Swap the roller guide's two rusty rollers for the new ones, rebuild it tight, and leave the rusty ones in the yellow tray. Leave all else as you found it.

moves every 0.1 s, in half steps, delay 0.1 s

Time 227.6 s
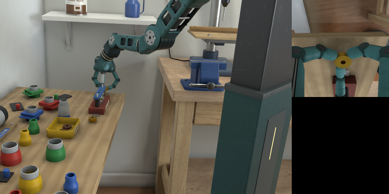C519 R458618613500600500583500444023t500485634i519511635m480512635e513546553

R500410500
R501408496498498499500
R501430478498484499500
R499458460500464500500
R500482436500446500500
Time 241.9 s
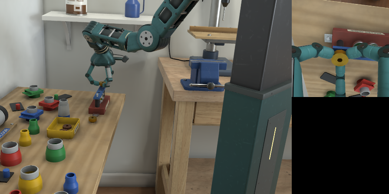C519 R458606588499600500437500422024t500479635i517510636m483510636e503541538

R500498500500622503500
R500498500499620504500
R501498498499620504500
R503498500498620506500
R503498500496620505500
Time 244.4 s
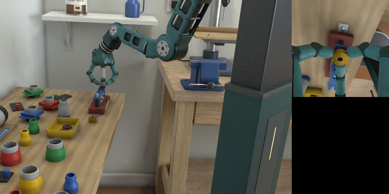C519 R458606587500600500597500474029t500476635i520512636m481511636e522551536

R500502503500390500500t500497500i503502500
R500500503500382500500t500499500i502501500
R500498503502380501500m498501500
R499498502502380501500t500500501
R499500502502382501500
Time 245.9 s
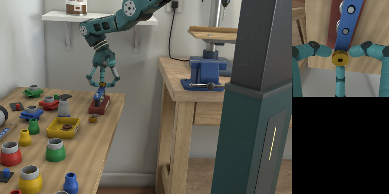C519 R458606588496600503403495526036t500474636i523513636m478513636e492522554

R501500498502382494500
R501500498502380494500
R501500498501380496500
R501502498500382497500
R503502500500382497500
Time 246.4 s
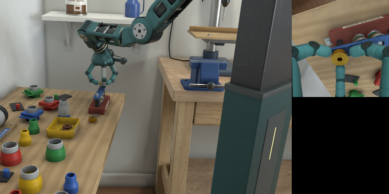C519 R458606588499600500442499419036t500474636i523513636m478513636e504541538

R503500500501382498500
R503500500500382500500t500502500i498499500m502499500
R503500500500382500500t500505500i496498500m504498500
R502500501502388501500
R500500503502424501500t500504500i496498500m504498500
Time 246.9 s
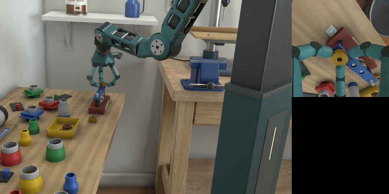C519 R458606587500600500543499410029t500477637i520512636m480511636e518551532

R499500502502468501500t500498500i496498500m504498500
R500500500i498499500m499500500
Rt500501499i497498498m503498498
Rt500506497i493496495m507496495
Rt500509496i490494493m511494493
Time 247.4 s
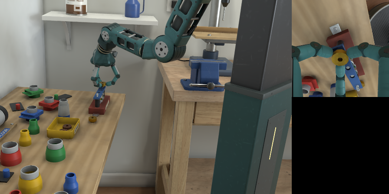C519 R458605588500600500556500417027t500477636i518511636m482511636e520551532

Rt500506497i492495495m508495495
R500500500500524500500t500503498i494496496m506496496
R501500498498568499500t500503498
R501500498498600499500t500504498m507496496
R500500500500614500500i493496496
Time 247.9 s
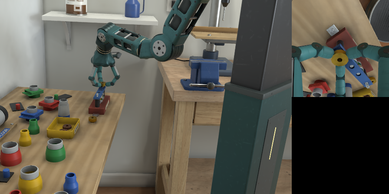C519 R458606587500600499517499401025t500478635i517510635m483510636e515549533

R500500500500618500500t500506497i492496495m508495495
R500500500502620501500i491495495m509495494
R500500500502622501500
R500500500500620503500
R500500500499620504500
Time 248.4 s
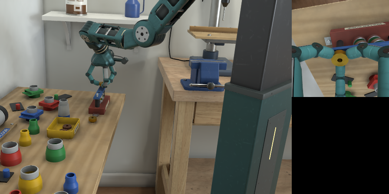C519 R458606588498600501420499440024t500479635i517510635m483510635e500538541

R500500500499620504500
R500500500499620504500
R500500500499620504500
R501500498496620505500
R501500498496620505500
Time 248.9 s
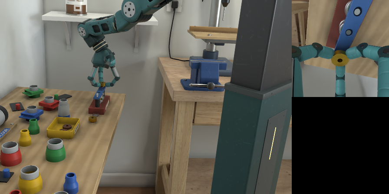C519 R458606588496600504411495545024t500479635i517510635m483510635e491520556

R501500498495622504500
R501500498495620504500
R501500498493620503500
R501500498493620503500
R500500500494620501500
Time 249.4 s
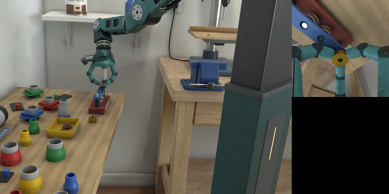C519 R458606588498600503490497599024t500479635i517510636m483510635e500526559

R501500498496620499500
R501500498497620500500
R501500498497620500500
R501500498498620499500
R500500497500620500500
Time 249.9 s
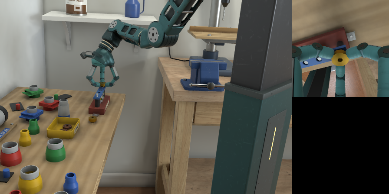C519 R459606588500600500584500554024t500479635i517510636m483510635e515543548

R500500497502620501500
R501500498502616501500
R498500499502600501500t500504498i493497496m507497496
R498500499503556500500t500501499i498499499m502499499
R500500500501514498500t500499500i501500500m499500500
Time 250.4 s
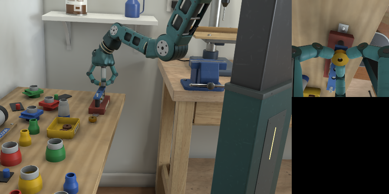C519 R458606588499600499592500460024t500479635i518510636m483510635e522551535

R500500500501496498500t500499500m499501500
R500500500501482498500t500498500i501501500m498501500
R500502500501444498500t500497500i502501500
R500502500501406498500t500496500i503501500m497502500
R500500503500388500500t500498500
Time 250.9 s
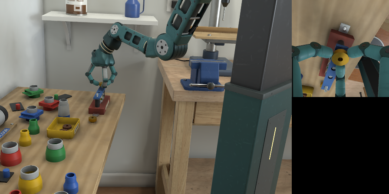C519 R459606587501600500600499495031t500475636i521512637m480511636e521550538

R500500503500382500500
R498500503502380501500
R499498502502382501500i501501500
R499498502502382501500
R500498500503382502500t500500501m499501501
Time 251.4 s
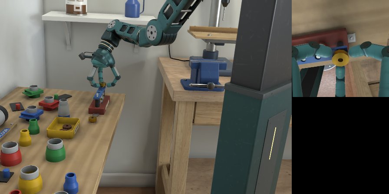C519 R459606588499600502551499586035t500474636i522513637m478513636e511538553

R498500499504380501500
R498500499506380499500
R498498499504382498500
R498498499504382498500
R498498499504380498500
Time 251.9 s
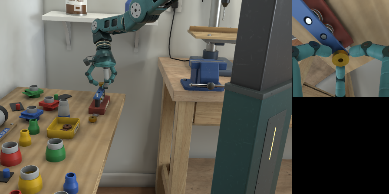C519 R458606588496600503456495590036t500474637i523513637m477513637e498524559

R500500497505380496500
R501500498505382494500
R502502497505382494500
R501500498502382494500
R501502498502382494500
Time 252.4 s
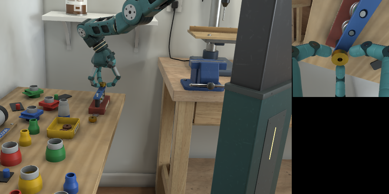C519 R458606588496600502400496502036t500474637i523513637m477513637e492525551

R501500498502382494500
R502502497501382496500
R501500498500380497500
R503500500500380497500
R503500500500382497500
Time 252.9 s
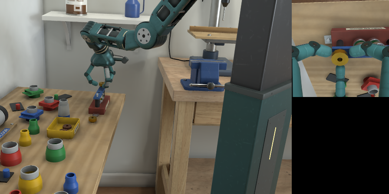C519 R458606588499600500463499407036t500474637i523513637m477513637e507544536

R503502500501382498500t500503500i497499500m503498500
R502502501502386501500t500505500i496497500m505497500
R502500501502392501500t500505500
R502498501502428501500t500504500i496497500m505497500
R500500500500470500500t500498500i495497500m501500500
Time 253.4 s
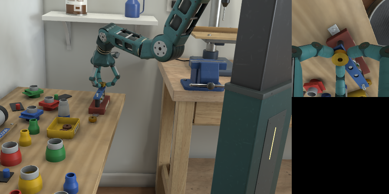C519 R458606588500600500554500416027t500478637i519511637m481511637e520551532

Rt500501498i497498498m504498497
Rt500504496i493496495m508496494
R500500500500504500500i493496494
R500500500500536500500
R500498500500578500500t500504498i494496496
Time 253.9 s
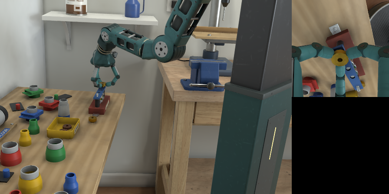C519 R459606588500600500547500412025t500478635i518510636m483510636e519551532

R500498500500606500500
R500498500500618500500m507496496
R500498500502620501500t500505497i493496496m508495495
R500498500502620501500t500506497i492495495m509495494
R500498500500620503500m510494494
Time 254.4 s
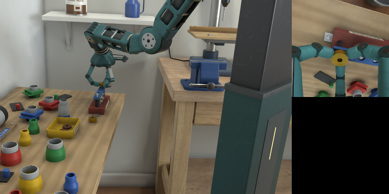C519 R458606588499600500447500415024t500478635i517510636m483510636e505543537

R500498500500620503500
R500498500501622506500
R500498500501620506500
R502498501498620506500
R503498500497620508500
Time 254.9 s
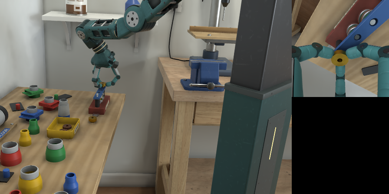C519 R458606588496600503401496509024t500479635i517510635m483510636e493526550

R503498500495620506500
R501498498495620504500
R501498498495620504500
R500500500495620504500
R500500500493620503500
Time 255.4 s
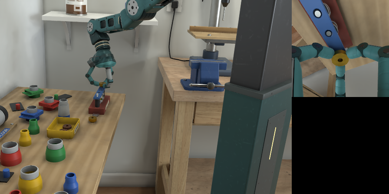C519 R458606588497600504464495593024t500479635i518510636m483510636e498524559

R501498498493620503500
R501498498493620503500
R500500500494620501500
R500500500496620499500
R500498497498620499500
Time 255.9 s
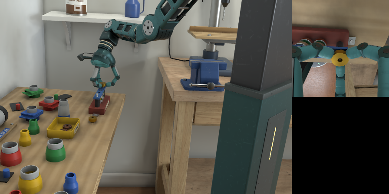C519 R459606588499600501558500581024t500479636i517510636m483510636e510537553

R500500497498620499500
R498500499500620500500
R500500500500618500500
R500498500502614501500
R498498499502590501500t500503498i495497497m506497496
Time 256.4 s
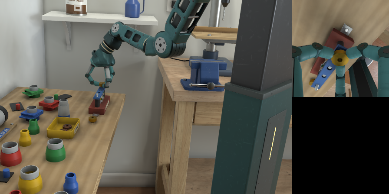C519 R459606588501600499597499476024t500479636i517510636m483510636e522550536

Rt500501500i499500500m501500500
R500498500500506500500t500499500i501500500m499500500
R500500500500492500500t500498500i501501500m499501500
R500500500500472500500t500498499i501501499m499501499
R501502498498432499500t500497499i502501499m498501499
